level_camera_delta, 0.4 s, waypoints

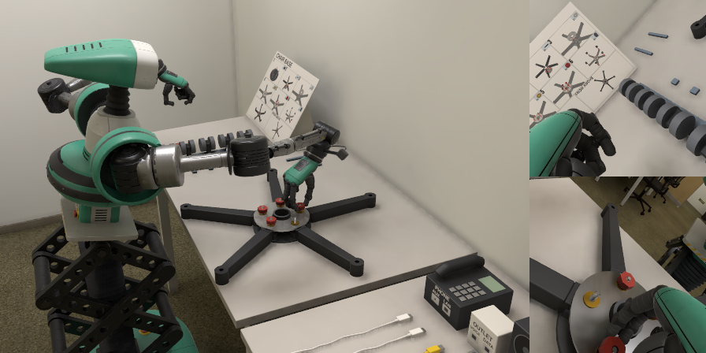R 79 889 1525, 1 100 -1, -85 1 -53, 24, tips 15 29 124, 24 67 125, 6 68 125, -10 40 65, -21 39 59. L -333 771 2056, 1 100 1, -99 1 -11, 21, tips 17 -22 107, 17 -72 108, 7 -44 75, -9 -40 66, -22 -39 60. Base. Camera 954, -1 46 89, 100 3 0

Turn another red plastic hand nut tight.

R500500499501582500482t503523492i498487496m500490496r500500496l501501496 L500500500500500500500t499499500i500501500m500500499r500501500l500500499 B500500500
